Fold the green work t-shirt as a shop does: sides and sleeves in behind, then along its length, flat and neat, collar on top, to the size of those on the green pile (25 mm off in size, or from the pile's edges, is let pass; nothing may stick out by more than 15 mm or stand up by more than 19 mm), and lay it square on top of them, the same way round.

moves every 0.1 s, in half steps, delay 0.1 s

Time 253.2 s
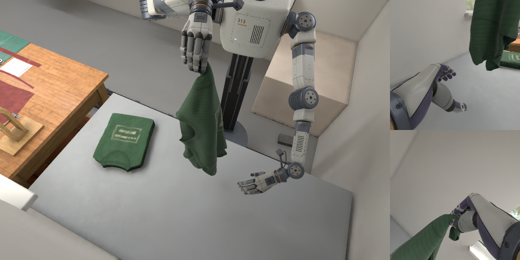C557 R510615376494582443493442419001t514536625i521552626m503553627r487548622l472549609e466633476 L573770356447579530574526562080t515501624i521405625m504406625r488405622l473404607e631705426

hold
hold
hold
hold
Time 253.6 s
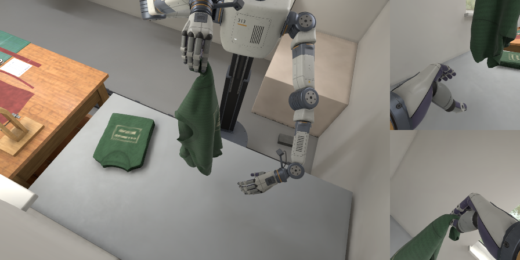C557 R510615376494582443493442419001t514536625i521552626m503553627r487548622l472549609e466633476 L573770356447579530574526562080t515501624i521405625m504406625r488405622l473404607e631705426

hold
hold
hold
hold
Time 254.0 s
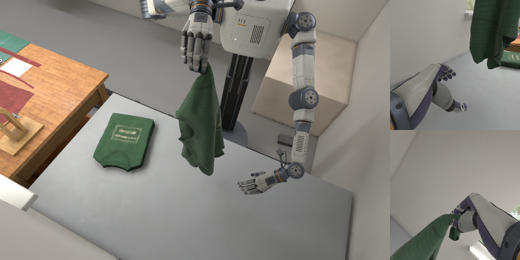C557 R510615376494582443493442419001t514536625i521552626m503553627r487548622l472549609e466633476 L573770356447579530574526562080t515501624i521405625m504406625r488405622l473404607e631705426

hold
hold
hold
hold
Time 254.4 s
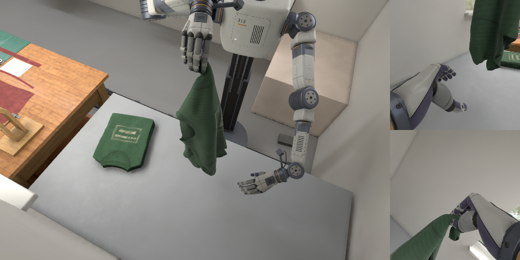C557 R510615376494582443493442419001t514536625i521552626m503553627r487548622l472549609e466633476 L573770356447579530574526562080t515501624i521405625m504406625r488405622l473404607e631705426

hold
hold
hold
hold
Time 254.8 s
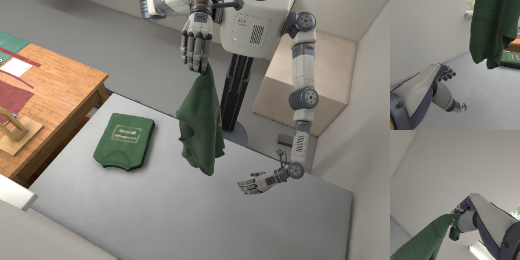C557 R510615376494582443493442419001t514536625i521552626m503553627r487548622l472549609e466633476 L573770356447579530574526562080t515501624i521405625m504406625r488405622l473404607e631705426

hold
hold
hold
R500498500
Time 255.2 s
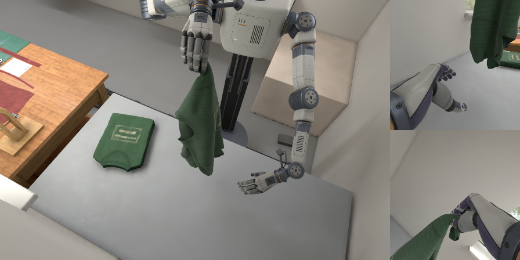C557 R510615376494582443493442419001t514536625i521552626m503553627r487548622l472549609e466633476 L573770356447579530574526562080t515501624i521405625m504406625r488405622l473404607e631705426

Re504502498 L500498500e518510501
Re508506498 Le534518501
R502498502e512510498 Le544524501
Re514512498 Le544524501
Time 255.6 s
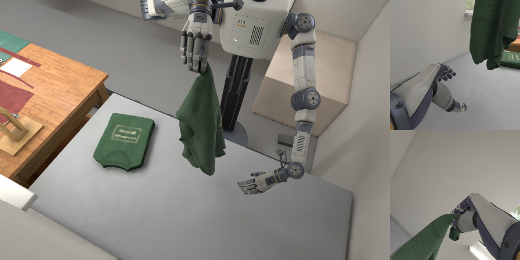C557 R510615376495582443493442419001t514536625i521552626m503553627r487548622l472549609e467634476 L573770356447579530574526562080t515501624i521405625m504406625r488405622l473404607e636708427

Re516516498 Le542526499
R498496500e518518497 Le540526499
Re520518497 L500498500e538528499
Re522518497 Le534526499
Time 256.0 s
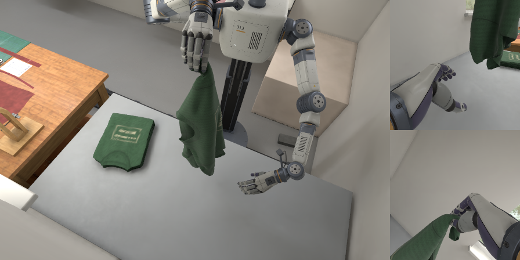C557 R510615376495582443493442419001t514536625i521552626m503553627r487548622l472549609e470638476 L573769356447579530574526562080t515501624i521405625m504406625r488405622l473404607e645713426

Re522520497 Le530526497
Re524520497 Le526526497
R500500500e524520497 Le524526497
Re524518497 Le520522497
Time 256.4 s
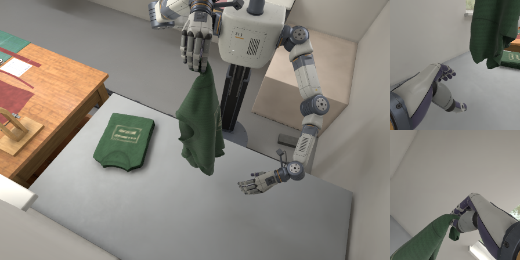C557 R510614376495582443493442419001t514536625i521552626m503553627r487548622l472549609e475642475 L573769356447579530574526562080t515501624i521405625m504406625r488405622l473404607e650719426

R500500502e522516499 L500500500e516520498
Re520512499 Le512516498
R500500502e516510500 Le510514498
Re510508500 L500502502
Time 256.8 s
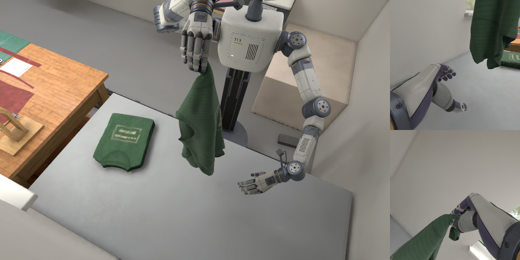C557 R510615376494582443493443418001t514536625i521552626m503553627r487548622l472549609e479645475 L573769356447579530574526562080t515501624i521405625m504406625r488405622l473404607e653722426

hold
R500500500 L500500500
hold
hold
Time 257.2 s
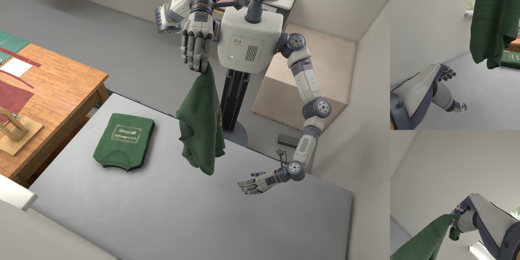C557 R510615376494582443493442419001t514536625i521552626m503553627r487548622l472549609e479645475 L573769356447579530574526562080t515501624i521405625m504406625r488405622l473404607e654723426

hold
hold
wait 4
L488502500504500502500t500505500i500495500m500495500r500495500l500496498
L476504501506498502500t500508500i500495501m500492500r500492500l500494497
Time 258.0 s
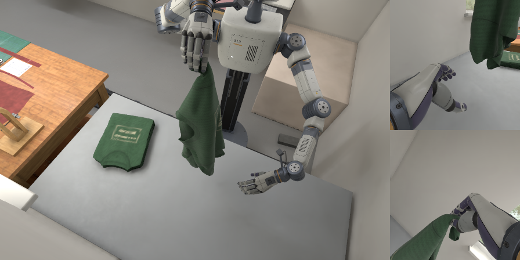C557 R510615376494582443493442419001t514536625i521552626m503553627r487548622l472549609e479645475 L572770356447579531574526562082t515502624i521404625m504405625r488404622l473404606e653723425

L464506501508498502500
L460506501510496500500i500497500
L454504503512496502500
L454504503512496502500
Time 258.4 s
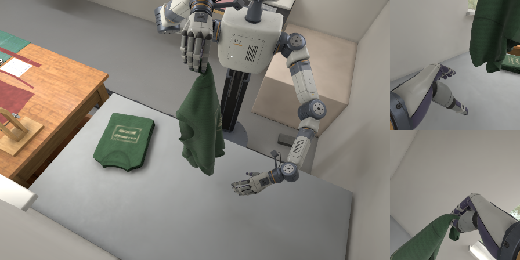C557 R510615376494582443493442419001t514536625i521552626m503553627r487548622l472549609e479645475 L564771356445576535572522566096t515509624i521398626m504398625r487398622l472398604e647724424

L450504503512496502500
L446504506514496502500
L442504508514496502500
L442502508514496502500
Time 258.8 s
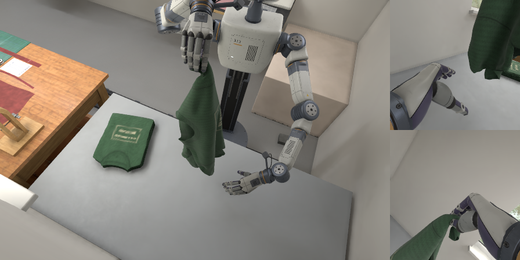C557 R510615376494582443493442419001t514536625i521552626m503553627r487548622l472549609e479645475 L554771358443572541570516569096t515509624i521398625m504398625r487397622l472398604e637725423

L442498510514496502500e456494495
L444496512516496504500e460492495
L446494514514496504500e464494497
L448492513514496502500
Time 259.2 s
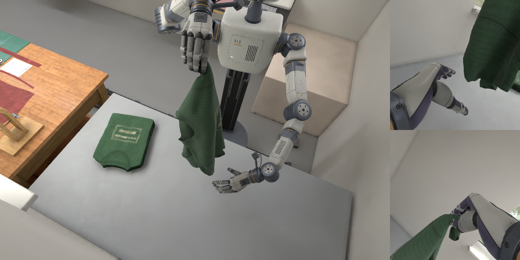C557 R510615376494582443493442419001t514536625i521552626m503553627r487548622l472549609e480645475 L542771360441566546568510573096t515509624i521398625m504398625r487397622l472398604e629724422

L450488515514496502500
L456486515512496502500
L460482515512496502500
L466480513510496502500
